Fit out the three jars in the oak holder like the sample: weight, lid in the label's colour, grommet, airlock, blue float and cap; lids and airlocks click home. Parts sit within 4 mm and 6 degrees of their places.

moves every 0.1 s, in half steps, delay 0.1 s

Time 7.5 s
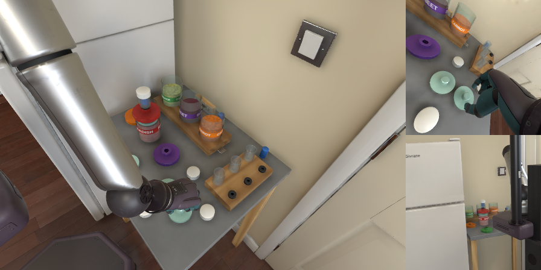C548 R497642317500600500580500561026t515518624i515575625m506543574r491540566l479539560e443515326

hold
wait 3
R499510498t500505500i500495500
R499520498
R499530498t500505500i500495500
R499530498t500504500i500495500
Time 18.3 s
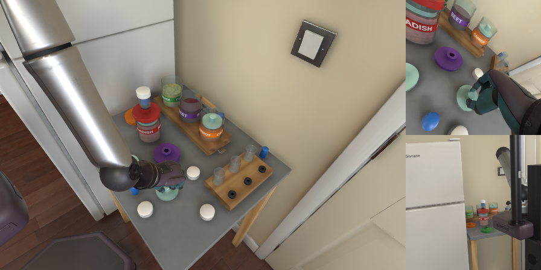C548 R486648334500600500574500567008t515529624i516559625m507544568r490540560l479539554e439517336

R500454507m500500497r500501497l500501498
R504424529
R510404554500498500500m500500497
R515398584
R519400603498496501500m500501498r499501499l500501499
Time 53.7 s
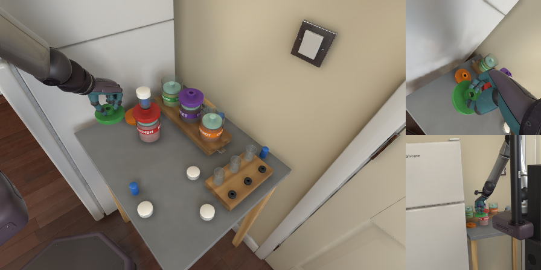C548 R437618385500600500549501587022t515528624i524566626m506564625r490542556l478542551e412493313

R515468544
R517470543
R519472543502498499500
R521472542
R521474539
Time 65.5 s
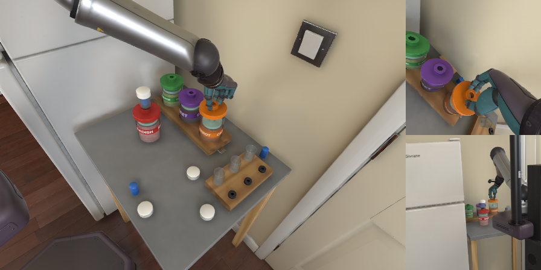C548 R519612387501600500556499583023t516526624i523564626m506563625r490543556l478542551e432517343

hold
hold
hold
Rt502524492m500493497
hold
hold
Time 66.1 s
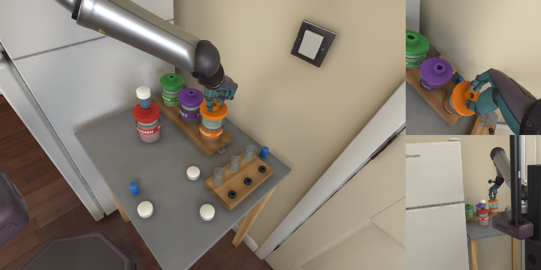C548 R519612387500600500556500583023t515526624i523564626m506563625r490543556l478542551e432517343

R500506497501500502500
R502516499
R502522499
R502524499503500500500
R499524498
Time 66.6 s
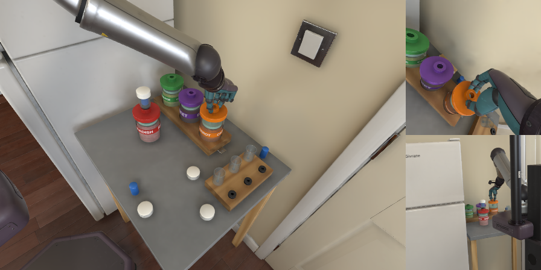C548 R520615387500600501557500582023t515526624i523564626m506563625r490543556l478542551e434518344

R498524497
R498528497
R499530498
R499534498
R499540498t503527491i498482493m500491497
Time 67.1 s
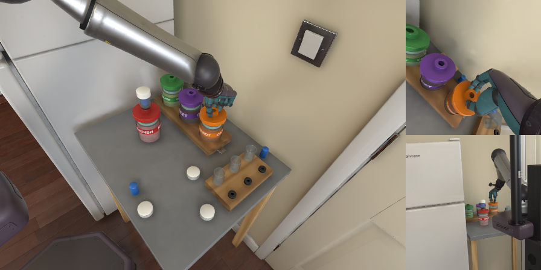C548 R520619387500600502557498582022t515526624i523563625m506563624r490543556l478542551e436519343

R499542498t503531489i498483494m500488495
Rt504534487i498481494m500487494
R498530497
R498520497i497481493
R498508497
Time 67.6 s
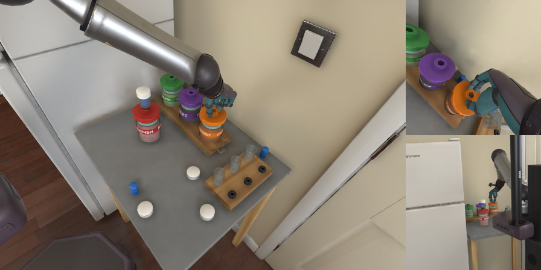C548 R520619387500600502557498582022t516526624i525563626m506562624r490543556l478542551e436520343

R498500497
R498498497
hold
hold
hold
R498498497t502526491i497486495m499490495
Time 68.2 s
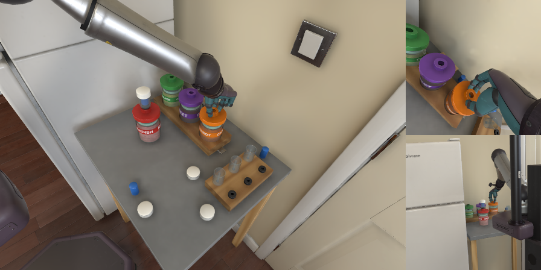C548 R520619387500600502557499582022t516526624i525564626m506562624r490543556l478542551e436519343

R498496497t501509498i499495499m500496499
Rt500499500i500501500m500501500
R499492498t500497500i500503500m500503500e494502509
R499478498t500495500i500504500m500504500
R497462500t500488500i500513499m500513500r500498503l501498502
R499450498t500492500i499512499r500499503l500499503
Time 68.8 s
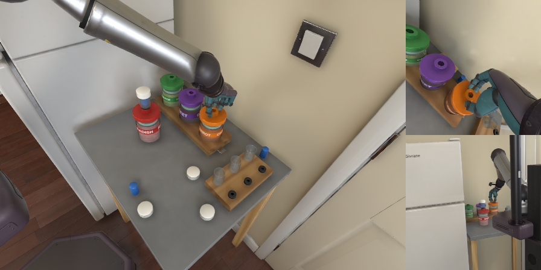C548 R520616387500600502557499582036t516520624i525571626m506570625r490543557l478541552e434518344

R499450498t500496500i499507499m500508500r500498506l501498506
R499462498i499501500r500500504
R499478498t500501500r500500502l500500503
Rr500500502l500500502
Rr500500502
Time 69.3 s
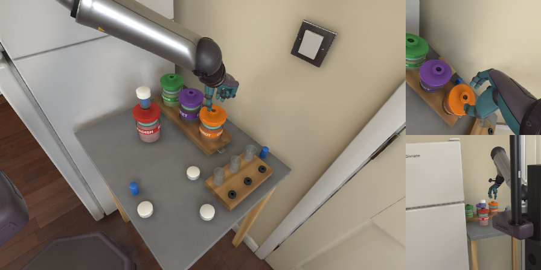C548 R520610387500600502557499582047t515516624i524578625m506578625r490541563l478539558e432516343

Rr500500502
Rr500500502l501500501
hold
Rt500497501i499504501m500495499
Rt499489502i496513502m499483489
Rt499479501i494522500m499470471r500499500
Rt500477498i494521497m500475461r500499501
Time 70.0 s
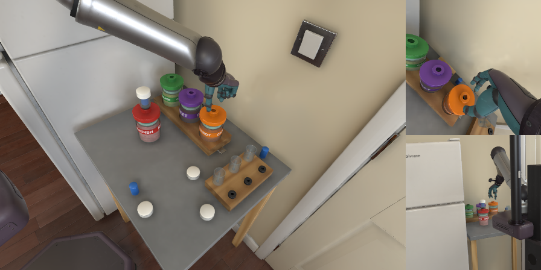C548 R520610387500600502556499583056t515504626i520592627m505557611r490541565l479539559e432516343

Rt501484497i495513496m501486464
Ri497506498m501495483
Rm500498493
Rm500500496
hold
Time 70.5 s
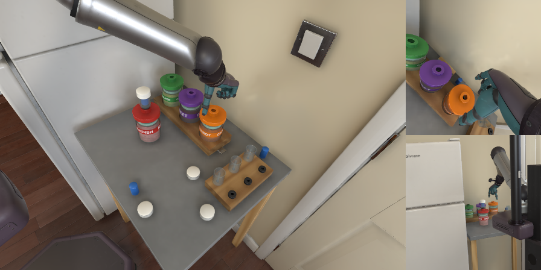C548 R520610387500600502556499583071t515488623i515606624m506543576r490540566l479539560e432516343

hold
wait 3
R510492487500504500500t500506501i500497501
R525488474500508500500t500515501i500489502
R551492452500518500500t499516497i499489501
R570504433500526500500t499513492i499487496
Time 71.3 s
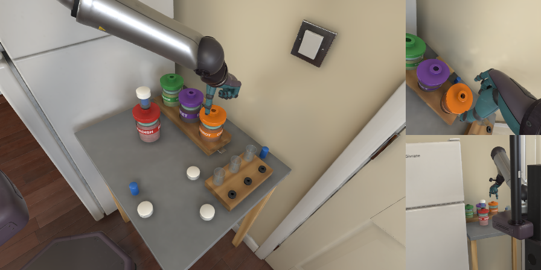C548 R523609384500600502559499580053t515502624i515595626m506544574r490540566l479539560e433516342

R585520420500534500500t501513485i500489491e543536501
R593532411500540500500t501510486i501486483
R593540414499542498500t500505491i501489486
R591548415497544500500t500505496i500497497
R586558419497546500500t501509497i500499505m500500499r500500499l500500499
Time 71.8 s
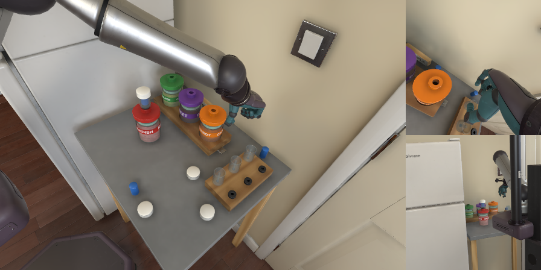C548 R540615368500600501578500563029t516516607i516577609m506544574r490540566l479539560e442524342

R583566421499546498500t500502499i500498498m500500501r500500499l500500501
R578578424499546498500t500504499i501494495m500500499l500500499
R573586431499544498500t501509498i502488493m500500497r500500497l500500498e551588512
R562598439499542498500t500498501i500501499m500500501r500500501l501500500e548596514
R548602454500536500500m500500502l500500501e541596515
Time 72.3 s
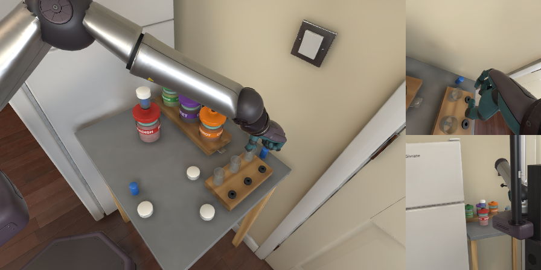C548 R556630354500600500593500536016t517526605i517569606m506544572r490540564l479539558e452539344

R531592467500528500500m500500502r500500502
R517574480499520498500
R507546490
hold
R499508498502502499500
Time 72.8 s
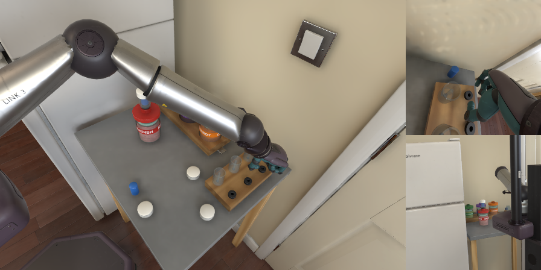C548 R561644350500600499597500523025t516519607i516575607m506544574r490540566l478539559e457551345

R497502500
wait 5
R497496500
hold
hold
R497498500
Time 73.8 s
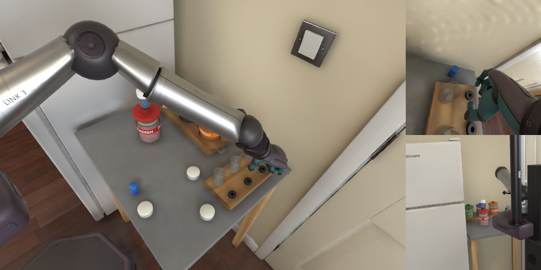C548 R561644350500600500597500523025t516519607i516575607m506544574r490540566l478539559e457551345

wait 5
R498508501t501505500i501495501
R498518501
R497524500i500495500
R499524498i500495500
R499516498i501495500
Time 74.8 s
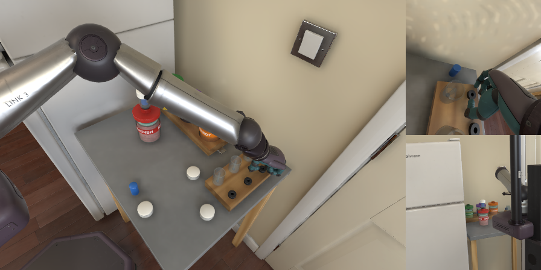C548 R561647350500600500597500523017t517524607i517569608m506544574r490540566l478539559e457552345

Rt500502500i501495500
Rt500503500i501495500
Rt500504500i500495500
Rt500504500i500495500
Rt500501500i500499500
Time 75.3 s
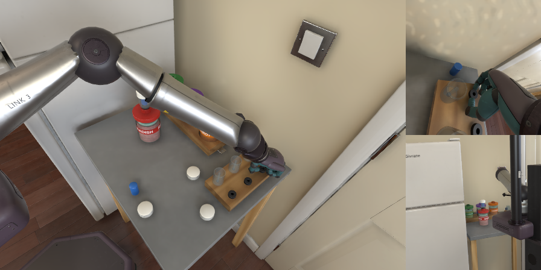C548 R561649350500600500597500523010t517528607i518562609m506543574r490540566l478539559e458553345

Rt501502498i501496497m500500499r500500499
Rt501506497i502493496m500500497r500500497l501500497
Rt501509496i502491495
Rt500508497m500500497r500500497
Rt500509496i501489495m500500497r500500497l501501497
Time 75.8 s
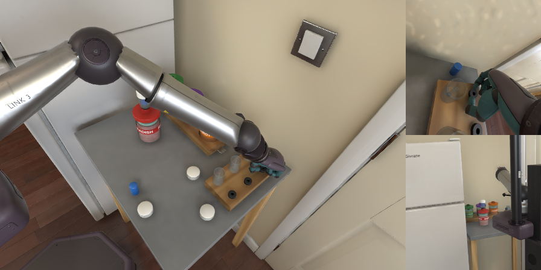C548 R561649350500600500597500523009t518529606i519562608m506544571r490540563l479539557e458553345

Rm500500497r500500497
R497496500m500500497r500500497l500500498
R497478500m500500497r500501497l500500498
R497454500
R492418506498498504500m500500497r500501498l500501498
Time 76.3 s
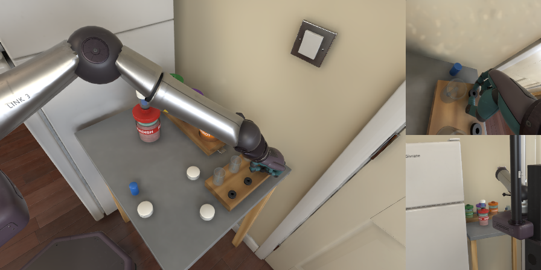C548 R561646350500600500597500523009t518530607i518562609m506544566r490541558l479540553e457552345

R482392516498494507500e467454517
R465380531497492512500
R447380546496490515500t499508496m500501498r499501499l500501499
R432388563495488516500
R422400573494486519500
